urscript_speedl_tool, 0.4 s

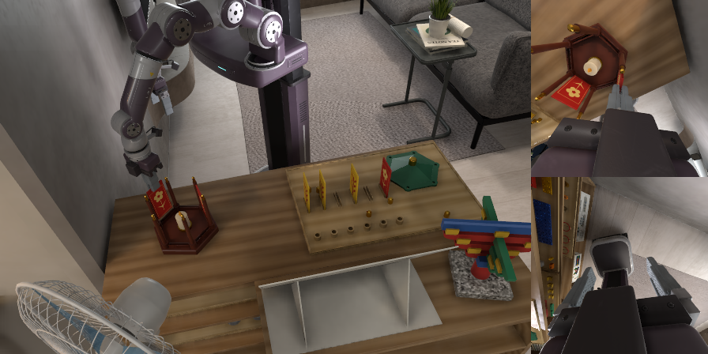R -466 826 1260, -1 100 0, -63 -1 77, 94. L -414 824 843, 1 100 0, -83 1 56, 3. Base. Camera 996, -7 70 71, 100 10 0

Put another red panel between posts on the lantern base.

speedl(in_tool([-0.001, 0.001, 0.000, 0.00, 0.00, 0.00]), a=5) # right
rq_move(0) # right
speedl(in_tool([-0.002, 0.002, 0.024, 0.00, 0.00, 0.00]), a=5) # left
rq_move(255) # left
set_base([0.000, 0.000, 0.000])
